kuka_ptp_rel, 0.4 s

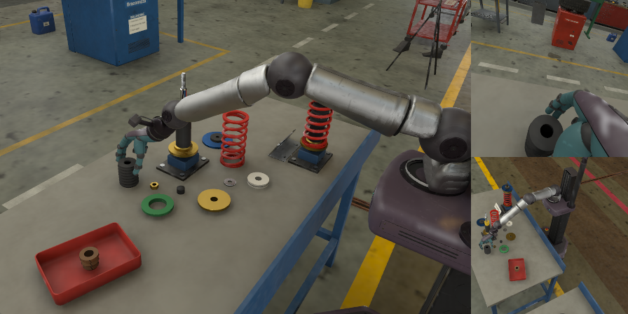R joints -16 79 -14 44 31 17 15, 823 179 806, 10 36 -93, 96 -27 0, 68, tips 15 5 124, 24 88 126, 6 88 126, -10 40 66, -22 39 59. Torso joints 695. Base. Camera 65 869 1502, 42 -72 -55, -84 -54 7

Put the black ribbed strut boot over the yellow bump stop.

GRIP(36.0)
SET_thumb({thumb_x 0.0, thumb_y 0.7, thumb_z 0.1})
SET_index({index_x 0.0, index_y -4.9, index_z 0.1})
SET_middle({middle_x 0.0, middle_y -4.5, middle_z 0.2})
